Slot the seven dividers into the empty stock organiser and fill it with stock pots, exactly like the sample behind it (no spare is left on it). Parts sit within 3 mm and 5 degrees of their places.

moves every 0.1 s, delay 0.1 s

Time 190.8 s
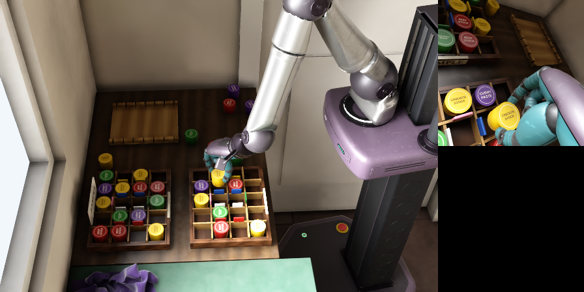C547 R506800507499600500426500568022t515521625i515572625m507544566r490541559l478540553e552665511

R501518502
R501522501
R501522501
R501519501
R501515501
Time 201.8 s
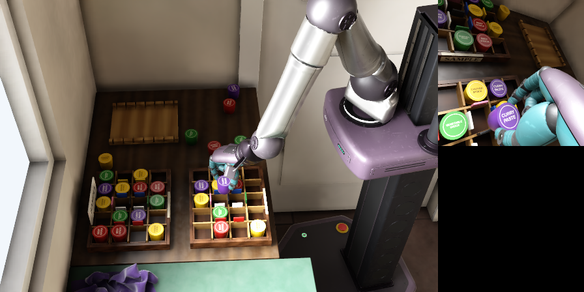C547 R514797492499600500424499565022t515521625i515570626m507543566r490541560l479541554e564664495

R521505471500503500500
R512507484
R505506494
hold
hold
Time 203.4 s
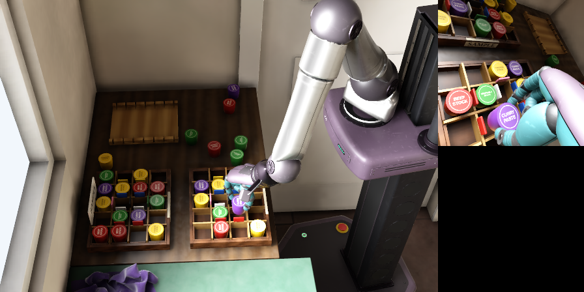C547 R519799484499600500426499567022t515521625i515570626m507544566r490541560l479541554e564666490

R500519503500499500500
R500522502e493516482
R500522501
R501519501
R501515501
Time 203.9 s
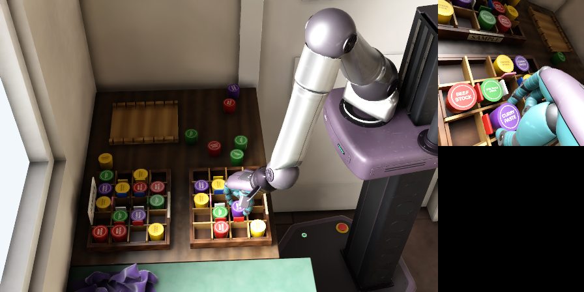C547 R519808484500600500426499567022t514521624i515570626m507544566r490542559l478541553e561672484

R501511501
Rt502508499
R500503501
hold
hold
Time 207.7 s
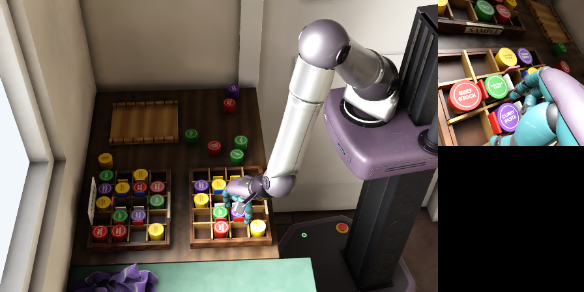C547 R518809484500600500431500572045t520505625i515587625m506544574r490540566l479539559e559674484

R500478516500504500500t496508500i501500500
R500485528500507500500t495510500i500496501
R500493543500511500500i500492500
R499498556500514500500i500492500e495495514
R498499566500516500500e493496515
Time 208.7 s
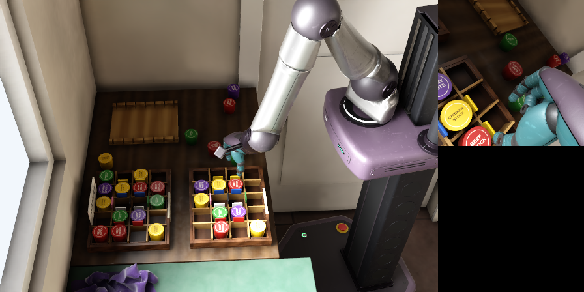C547 R517804526500600500461500592031t515515625i515579626m506544574r490540566l478539559e554667500

R499500572500517500500
R498499572500517500500e482504527
R498499572500517500500e482505529
R498499571500518500500
R499499571501518500500
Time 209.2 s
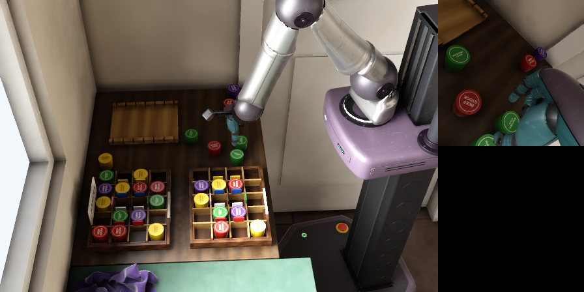C547 R516804556500600500486500599031t515515625i515579626m506544574r490540566l478539559e547669512

R498499571501518500500
R499499571501517500500
R499499570500517501500
R499503565500516501500e488511541
R499508555500514501500e486516534
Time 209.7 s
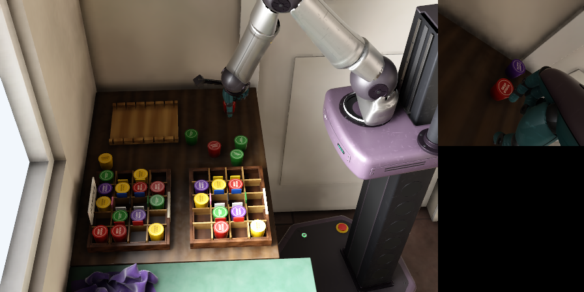C547 R515804587500600500513500599031t515515625i515579626m506544574r490540566l478539559e541672531

R499512541501510500500
R500514525501506500500
R501512513
R501507505
hold
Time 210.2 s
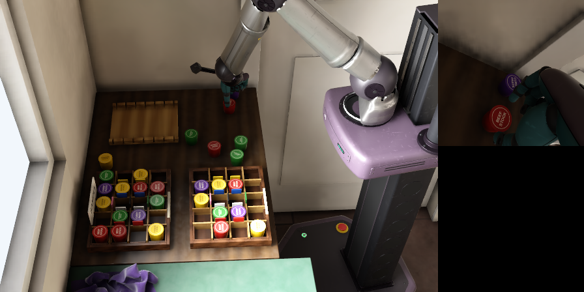C547 R515809596500600500520500598031t515515625i515579626m506544574r490540566l478539559e536678538

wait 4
R501500499
hold
hold
hold
R501503499499500500500
R501507499
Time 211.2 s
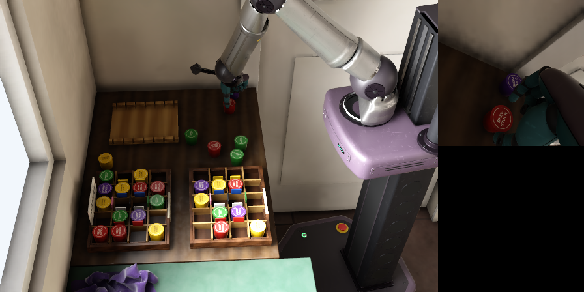C547 R515809596500600501520499598031t515515625i515579626m506544574r490540566l478539559e536678538

R500510500
R501511500
R501508500
R501505500500500500500
hold
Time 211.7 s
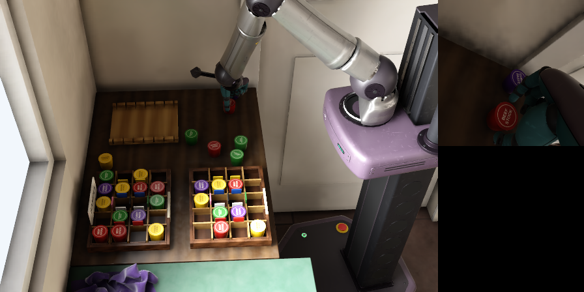C547 R515813596500600500520500598031t515515625i515579626m506544574r490540566l478539559e533681538

hold
hold
hold
Rt500505500i500494500
hold
Rt500505500
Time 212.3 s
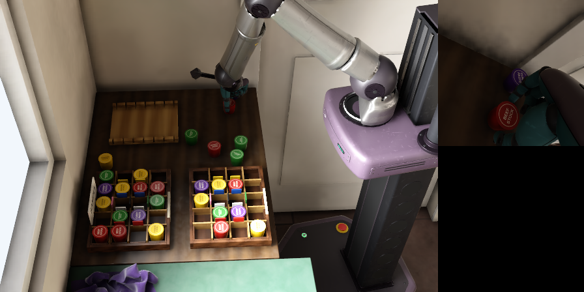C547 R515814596500600500520500598025t515519625i515574626m506544574r490540566l478539559e533682538

Rt500505500i500494500
Rt500505500i500494500
Rt500502499i500498499
Rt501506499i501494499m500500499r500500499l501501499
Rm501500497r500500497l501501497
R501499500t500507499i500493499
R501496500m500500497r500500497
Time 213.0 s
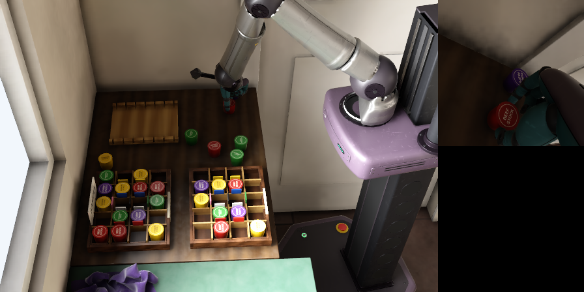C547 R515814596500600500520500598022t515521625i515572626m507544571r490540563l479540557e533682538

R501491500m500500497r500500497l500500498
R501485500m500500497l500500498
R501477500
R501467500m500500498r500501498l500501498
R502463495
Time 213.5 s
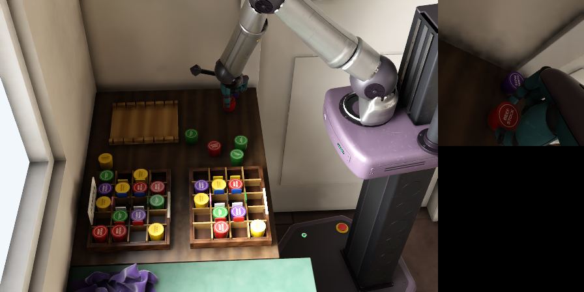C547 R515808596500600500520500598022t515521625i514572626m507544568r490540561l479540555e538676539

R504466487500499500500
R506475473500498500500e521478484
R508486459500496500500e516484475
R510494447500496499500e512488470
R511498440500495500500e512490468
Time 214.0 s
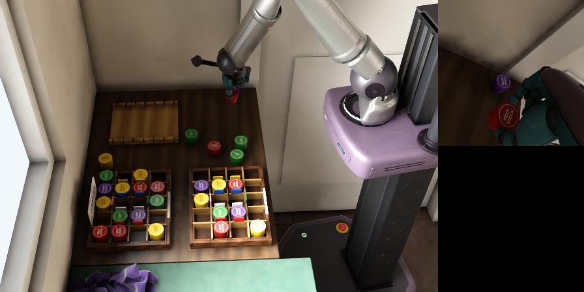C547 R517797586500600500518500598022t515521625i514572626m507544567r490541559l478541553e547667532

R513499436500495500500e513491468
R513499435499495500500e513492469
R513500434499495500500
R513500434499494500500
R513500434500494500500
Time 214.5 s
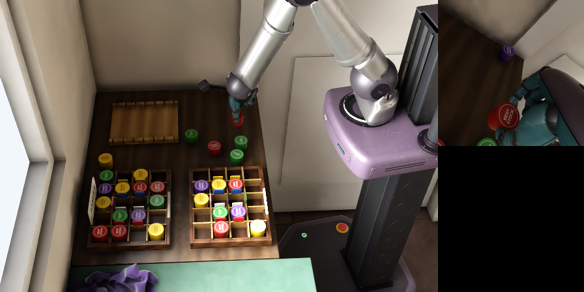C547 R521797559500600500510500599022t515521625i514572626m507544567r490541559l478541553e552663519

R513499434500494499500
R513499434500495499500
R513500435499495499500
R513500436499495500500e510501475
R513500437499495500500
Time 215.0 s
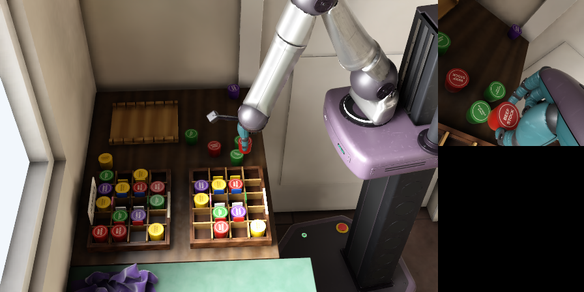C547 R526797531500600500502500600022t515521625i514572626m507544567r490541559l478541553e557662509

R512500443500495500500
R510500453499496500500
R507503468
R504506482499498500500
R502507492
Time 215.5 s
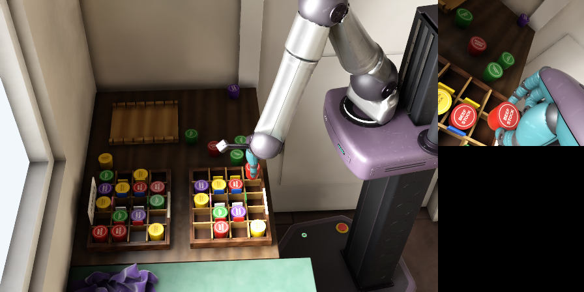C547 R530797510500600500497500600022t515521625i514572626m507544567r490541559l478541553e558664501

hold
hold
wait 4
R500499502
hold
hold
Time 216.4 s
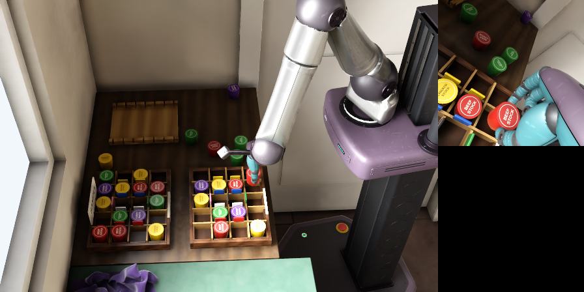C547 R530799509500600500496500600022t515521625i514572626m507544567r490541559l478541553e558665500

hold
R502506502
R502513503
R502520502
R501523502
R501522501
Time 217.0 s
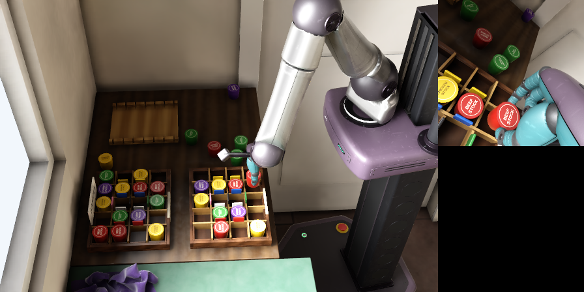C547 R530805509500600500496500600022t515521625i514572626m507544567r490541559l478541553e554669497

R501520501
R501515501500500500500t499506499i502493499m500500499r500501500
R501511501
R501506501
hold
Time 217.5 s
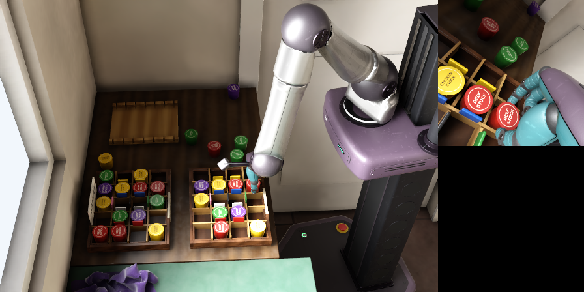C547 R530811509500600500496500600022t514521625i516572626m507544566r490542559l478541553e550674494

hold
hold
R500500501500502500500
R500500501500504500500
R500500501500504500500t502506499i500494499
R500500501500504500500e500501499
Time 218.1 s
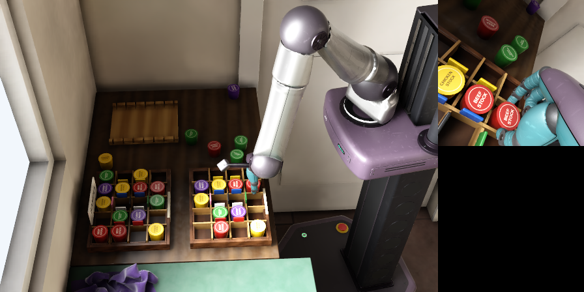C547 R530811509500600500499500600022t513521624i516572626m507544566r490542559l478541553e549674494

R501501501
R501502501
hold
hold
Rt501505499i500496499
R501502501t500502500i500499500
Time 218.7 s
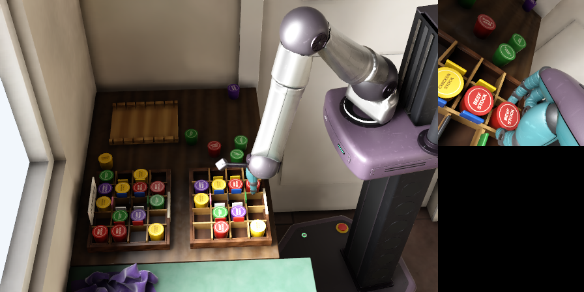C547 R530811509500600500501500600022t514521624i515572625m507544566r490542559l478541553e550674494

Rt500499500i500501500
Rt500497500i500503500
Rt500495500i500505500
Rt501494500i500506500m500500504r500500502l500500502
Rt501495500i500507500m500500506r500500503
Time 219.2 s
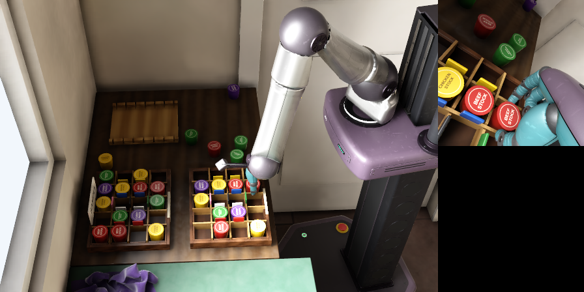C547 R530812509500600500501500600029t514516624i515575625m507544568r490542560l478541554e550675494

Rt501498500m500500506r500501504
R501500502i500505501m500500504r500500502l500500502
R501493501t500501500i500500501r500500502
R500486501i500498500m500500502
R500479503r500500502l500500502
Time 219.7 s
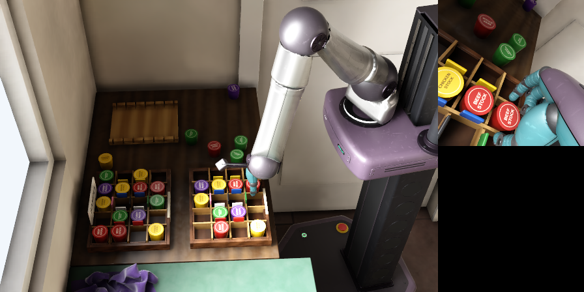C547 R530809509500600500501500600031t515515624i515579626m507544574r490542564l478541557e550673495

R499476506499498500500r500499501
R496481515499495500500r500499501
R493489524500491500500r500499501l501499501
R488496537500486500500
R485498546500482500500l501499501
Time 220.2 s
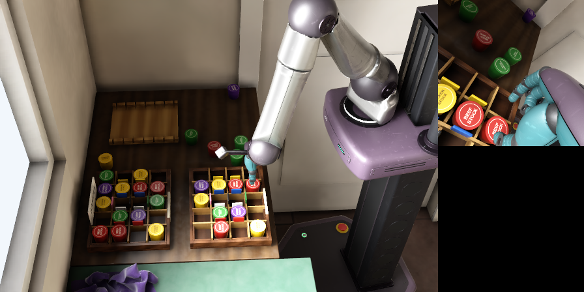C547 R528804516500600500492500600031t515515624i515578625m507544574r490541566l479540559e554667501

R483499552500480500500e500496508
R483501553500480501500e498499505
R485506547500482501500
R489512538500485501500
R493514525500490500500
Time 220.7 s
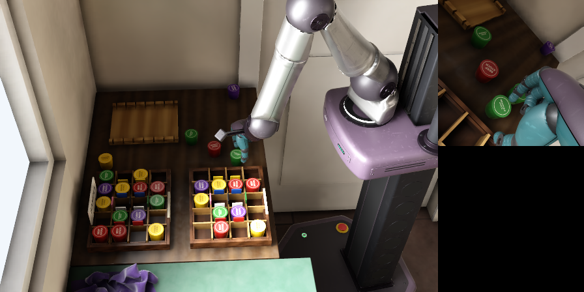C547 R521805536500600499466501594031t515515624i515578625m507544574r490541566l479539559e552668503

R498513514
R500508507
R501504503500499500500
hold
hold
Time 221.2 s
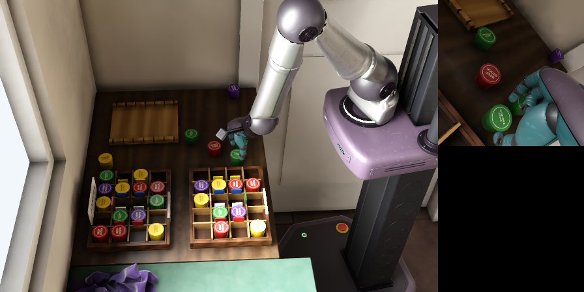C547 R520809539501600499461501592031t515515624i515578625m507544574r490541566l479539559e548672501

R500500501
hold
R500502501501500501500
R500506500
R499510500
R499511500
R500510501
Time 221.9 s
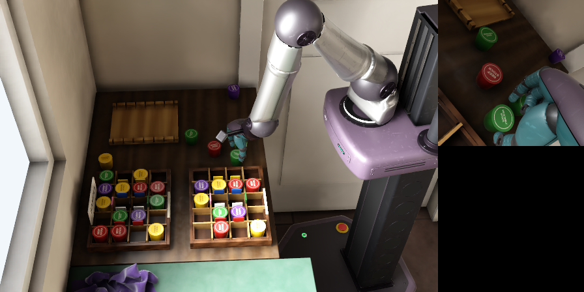C547 R519811539500600500461500592031t515515624i515578625m507544574r490541566l479539559e546675499

R501507501500500501500
R501504501
hold
hold
hold
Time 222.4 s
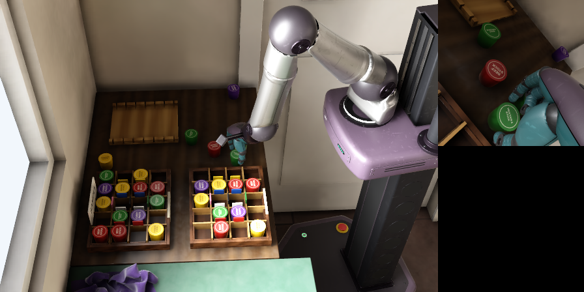C547 R519814539499600501461499592031t515515624i515578625m507544574r490541566l479539559e545677498

Rt500505500i500495500
hold
Ri500495500
Rt500504500i500495500
Rt500504500
Rt500499500i500499500
Rt500503499i500496499m500500499r500500499l500500499
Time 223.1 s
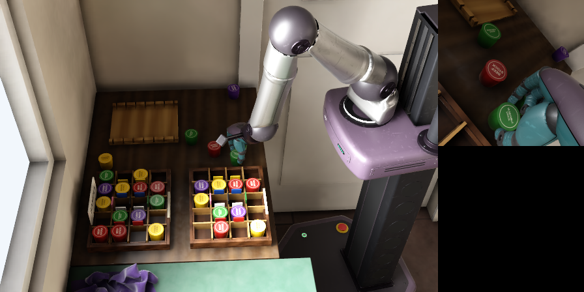C547 R519814539499600501461499592023t515520625i515573626m507544574r490541566l479539559e545677498

Rt500505499i500495499m500500497r500500497l500500497
Rt501507499i501494499
R501497501m500500497r500500497
R501494501t500506499m500500497r500500497l500500498
R501488501m500500497l500501498
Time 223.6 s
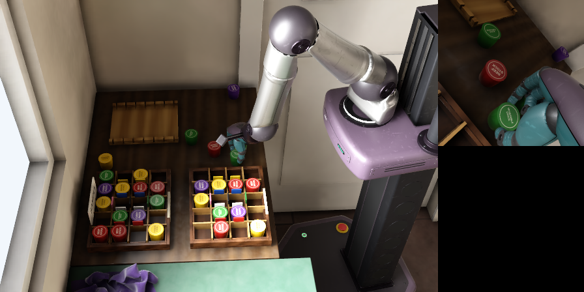C547 R519813539499600501461499592022t515521624i515572625m507544570r490540562l479539556e545676498

R501481501m500500497r500501498
R501470501500499500500
R500462500500498500500
R497463496500494500500m500500499r499501499l500500499
R494471491500489500500
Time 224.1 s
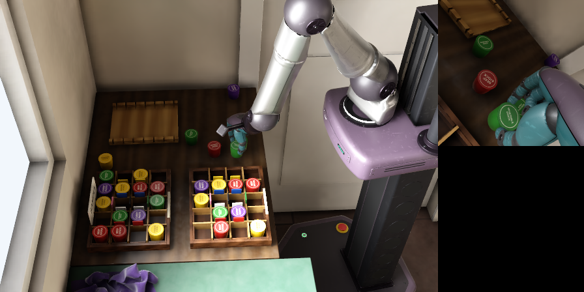C547 R519801539499600501459499591022t515521624i515572625m507544567r490541560l478540554e555665505

R491483486500484499500
R488492482500479500500
R488498481500477500500
R489499480500476500500
R491499480500476500500
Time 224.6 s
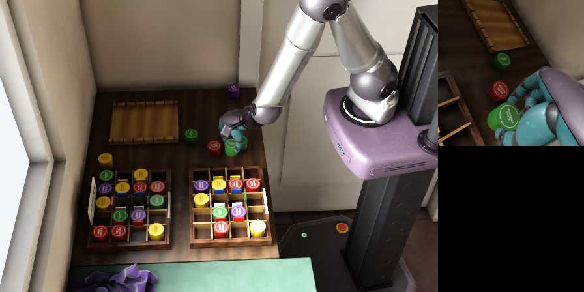C547 R514797532500600501434499576022t515521624i515572625m507544567r490542559l478540554e560662505

R492499481500475500500
R494499482500475500500
R496500482500475500500
R497500482500476500500
R499499482499476500500
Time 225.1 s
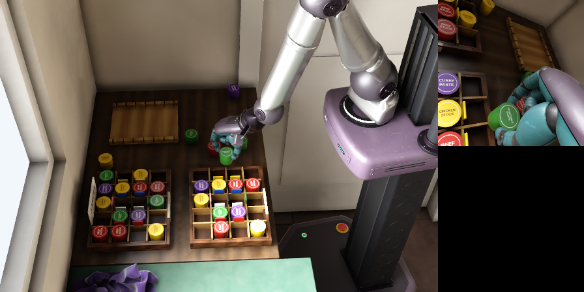C547 R511797524500600501412499547022t515521624i515572625m507544567r490542559l478540554e560661509

R500499482499476500500
R501499483500475500500
R503499483500475501500t501505499
R504499483500475501500
R506499483499476500500
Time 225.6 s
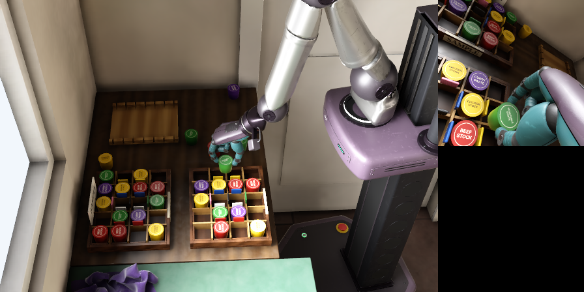C547 R511797516499600501401499513022t515521624i515572625m507544567r490542559l478540554e558660517

R507499484499476500500
R509500485500475500500
R511500485500475500500
R513500485500475500500
R514499485500476500500
